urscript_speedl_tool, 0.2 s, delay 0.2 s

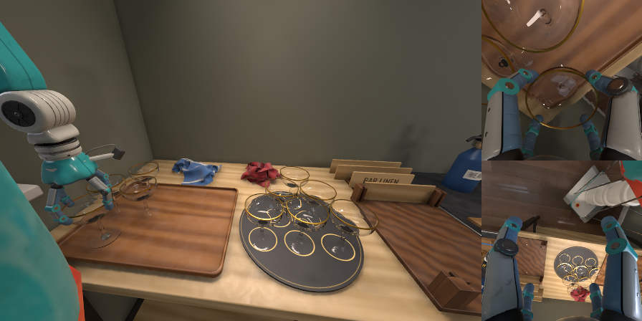R 282 -59 -20, 0 100 0, -74 0 67, 126, tips 0 -73 123, 72 0 123, 0 72 123, -72 0 123. L -361 254 302, -1 100 1, 100 1 -8, 86, tips 0 50 123, 48 0 124, 0 -49 124, -49 0 124. Head 42 25. Camera 380, 0 42 91, 100 0 0

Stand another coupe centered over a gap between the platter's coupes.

speedl(in_tool([0.000, 0.000, 0.000, 0.00, 0.00, 0.00]), a=5) # right
rq_move(0) # right
set_thumb([0.000, 0.000, 0.000]) # right
set_index([0.000, 0.000, 0.000]) # right
set_middle([0.000, 0.000, 0.000]) # right
set_ring([0.000, 0.000, 0.000]) # right
speedl(in_tool([-0.008, -0.004, -0.145, 0.00, 0.00, 0.00]), a=5) # left
rq_move(112) # left
set_thumb([0.000, 0.000, 0.000]) # left
set_index([0.000, 0.000, 0.000]) # left
set_middle([0.000, 0.000, 0.000]) # left
set_ring([0.000, 0.000, 0.000]) # left
set_head([0.00, 0.00])
